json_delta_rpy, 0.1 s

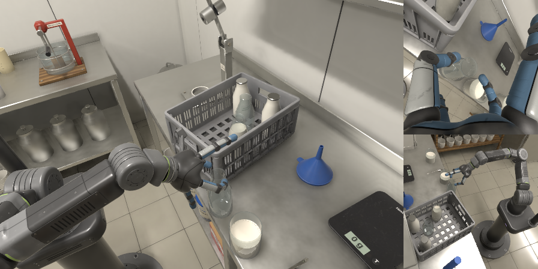R 498 -260 179, 76 8 -64, 11 -99 0, 55, tips 0 -36 145, 112 0 131, 0 35 145, -113 0 131. Camera 321 -669 716, 26 70 -66, 90 -43 -10

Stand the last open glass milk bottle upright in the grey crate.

{"arm": {"position": {"x": 0.3, "y": 0.8, "z": -3.1}, "grip": 0.25, "thumb": {"thumb_x": 0.0, "thumb_y": 10.3, "thumb_z": -2.7}, "index": {"index_x": -4.6, "index_y": 0.0, "index_z": 4.0}, "middle": {"middle_x": 0.0, "middle_y": -13.0, "middle_z": -5.0}, "ring": {"ring_x": 3.2, "ring_y": 0.0, "ring_z": 2.2}}}
